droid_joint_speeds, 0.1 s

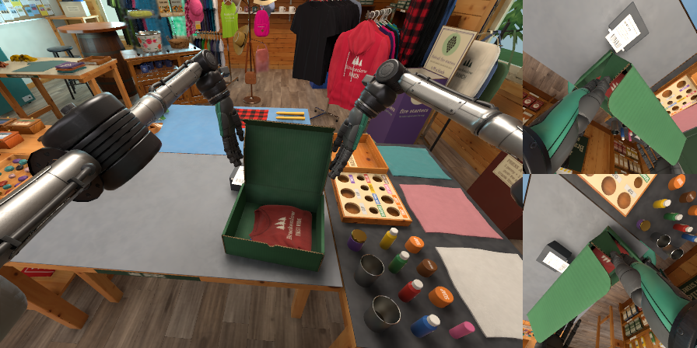R joints 86 27 -80 51 112 -86 116, 599 -87 347, -2 92 -39, -11 -39 -92, 29, tips 54 104 74, 26 144 96, 4 153 102, -18 145 98, -40 123 85. L joints 86 5 -56 16 87 -99 95, 613 67 351, -17 -91 -37, 4 -39 92, 30, tips 57 -104 73, 27 -144 96, 4 -153 102, -18 -145 97, -40 -123 85. Torso joints 400. Base. Head 6 40. Camera 90 8 668, 75 7 -65, 10 -100 0

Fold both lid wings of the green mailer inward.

[-0.02, 0.08, 0.02, 0.12, -0.07, 0.17, -0.04, 0.71, 0.000, 0.000, 0.000, 0.000, 0.000, 0.000, 0.000, 0.000, 0.000, 0.000, 0.000, 0.000, 0.000, 0.000, 0.000, -0.16, 0.25, 0.05, 0.53, 0.01, 0.17, 0.07, 0.69, 0.000, 0.000, 0.000, 0.000, 0.000, 0.000, 0.000, 0.000, 0.000, 0.000, 0.000, 0.000, 0.000, 0.000, 0.000, 0.000, 0.000, 0.000, 0.00, 0.00, 0.00]
